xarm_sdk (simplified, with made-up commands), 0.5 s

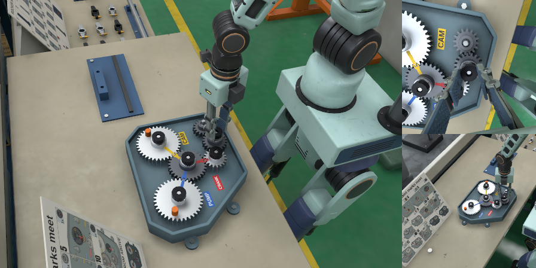R 299 -32 101, 0 0 -100, -91 -41 1, 31. Base. Camera 605 551 828, -27 -60 -75, -94 34 7
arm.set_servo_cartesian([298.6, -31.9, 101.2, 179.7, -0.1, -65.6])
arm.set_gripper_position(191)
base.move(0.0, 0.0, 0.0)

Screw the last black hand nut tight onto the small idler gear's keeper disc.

arm.set_servo_cartesian([298.6, -31.8, 101.4, 179.7, -0.1, -65.5])
arm.set_gripper_position(283)
